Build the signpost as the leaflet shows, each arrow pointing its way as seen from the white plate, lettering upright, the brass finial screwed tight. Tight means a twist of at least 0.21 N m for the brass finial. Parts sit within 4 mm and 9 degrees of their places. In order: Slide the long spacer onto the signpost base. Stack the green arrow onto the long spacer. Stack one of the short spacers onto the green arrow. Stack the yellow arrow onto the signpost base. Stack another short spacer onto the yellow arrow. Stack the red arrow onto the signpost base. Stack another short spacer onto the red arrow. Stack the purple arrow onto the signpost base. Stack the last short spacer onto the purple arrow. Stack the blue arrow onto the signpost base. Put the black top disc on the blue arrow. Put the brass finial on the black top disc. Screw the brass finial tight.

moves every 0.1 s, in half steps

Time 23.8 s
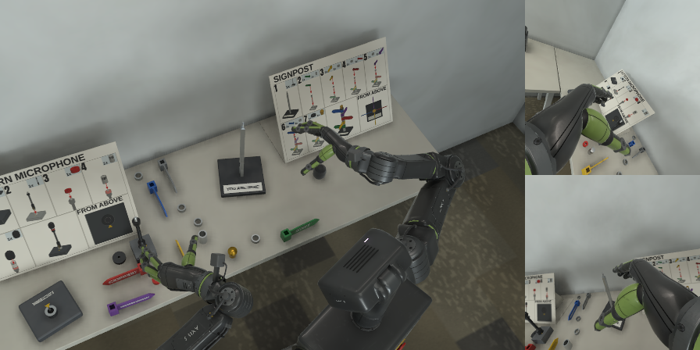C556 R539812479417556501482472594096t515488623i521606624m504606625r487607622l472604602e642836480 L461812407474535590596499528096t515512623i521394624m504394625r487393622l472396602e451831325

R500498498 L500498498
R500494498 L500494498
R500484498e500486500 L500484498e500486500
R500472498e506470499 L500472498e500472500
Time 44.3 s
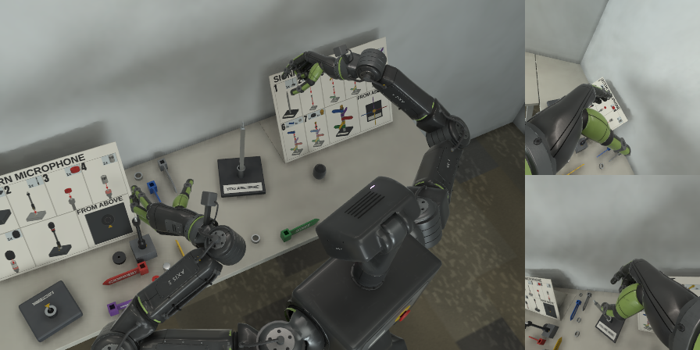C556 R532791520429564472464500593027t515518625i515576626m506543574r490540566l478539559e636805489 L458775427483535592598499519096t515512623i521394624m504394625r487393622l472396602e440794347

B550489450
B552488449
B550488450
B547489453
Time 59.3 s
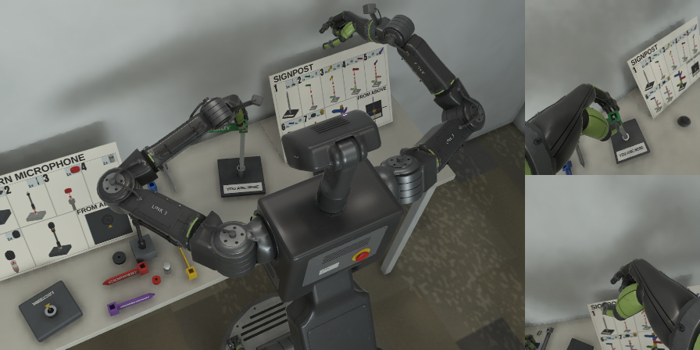C556 R557792562424564492490500599027t515518625i515576626m506543574r490540566l478539559e649804503 L502829511536593505517498401018t515469624i525437626m506436625r490457556l478459551e430801437

L499518496
L499542496
L497562497
L498574498
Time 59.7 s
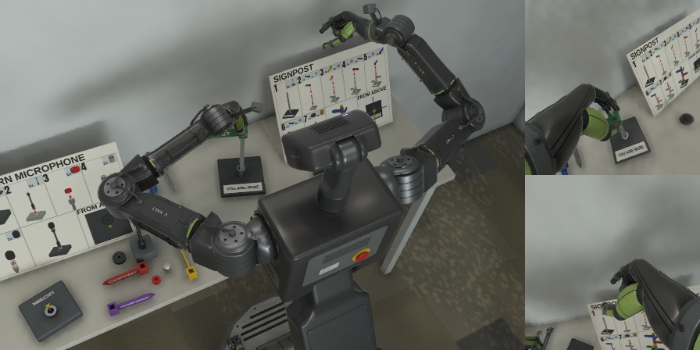C556 R557792562424564492490500599027t515518625i515576626m506543574r490540566l478539559e649804503 L502838511536593504517498401018t515469624i525437626m506436625r490457556l478459551e430806435

L500580498
L500582498e504542489
L498582498e504538489
L497582497e505540487
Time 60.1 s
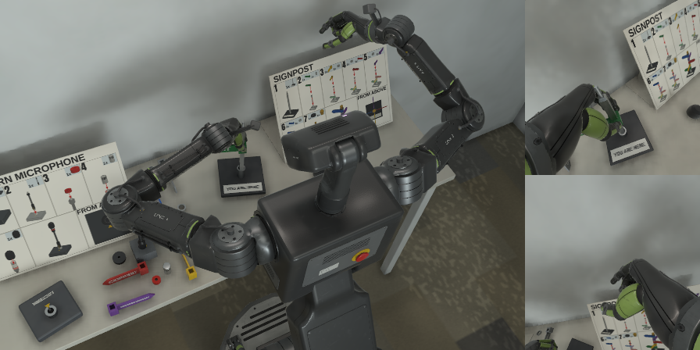C556 R557792562424564492490500599027t515518625i515576626m506543574r490540566l478539559e649805503 L502856511536593504516498401018t515470624i525437626m506436625r490457556l478459551e431816433

L497580497e509542488
L500574498e510538491
L500562498e509530494
L500544498
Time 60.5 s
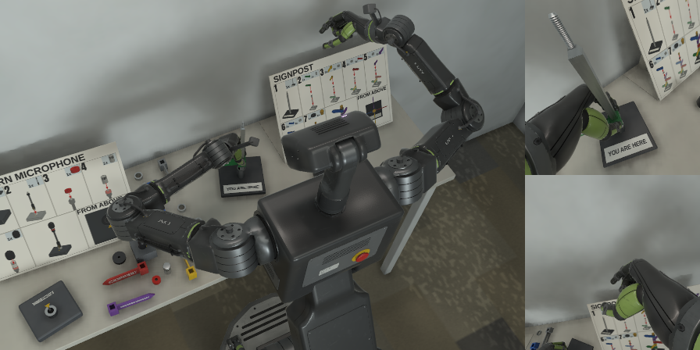C556 R557792562424564492490500599027t515518625i515576626m506543574r490540566l478539559e648805503 L502873511537593504516498401018t515470624i525437626m506436625r490457556l478459551e433824431

L500528498
L500518498
hold
L498502498
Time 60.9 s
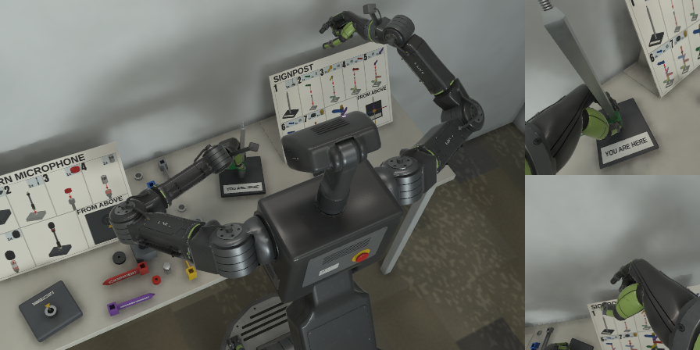C556 R557792562424564492490500599027t515518625i515576626m506543574r490540566l478539559e648805503 L502877511537593505516498401018t515470624i525437626m506436625r490457556l478459551e434826430

hold
hold
R493510487500496500500t500498500i500502500 Lt502484495i498509497m500507497
R487524472500490500500 Lt499500500i500501500m500501500
R481540451500484500500 Lt500502500i500498500m500498500
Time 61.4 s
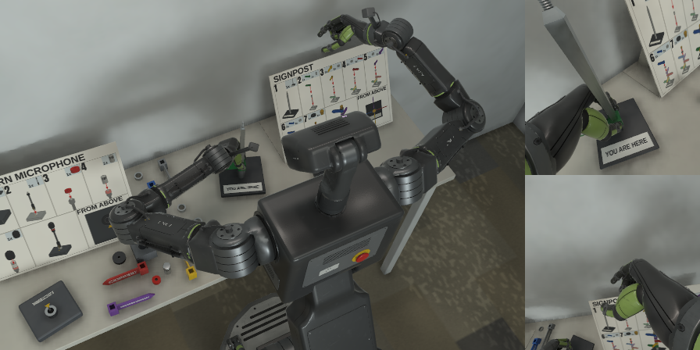C556 R555795559424564489486500599029t515517625i515577626m506543574r490540566l478539559e650805502 L502877511537593505516498401020t515471624i524437626m506436625r490457556l478459551e434826430

R474554432500480500500 L497500497t500503500i500495500m500495500
R467566419500474500500 L488498494t500509500i500489500m500489500r500501502l500501501
R463574412500470500500 L478494493t500511500i499490500r500503503l501503503
R460576407500470500500 L463490490t500507500m500495500r500502506l500502505
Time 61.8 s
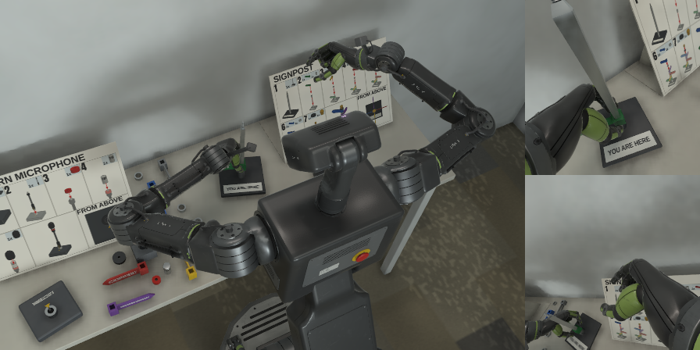C556 R549809543427564476468500595029t515516625i515577626m506543574r490540566l478539559e655807496 L499877511536593504517498401038t515480625i524427626m506427625r490459558l478460552e433826428

R460576407500470500500 L448486489t500502500i499498500r500501504
R461576409500470500500 L438486488t500499500l500500502
R461578409500468500500 L435480486502498498500r500500502l501500502
R463576410500468500500 L449444483502494489500e470458458
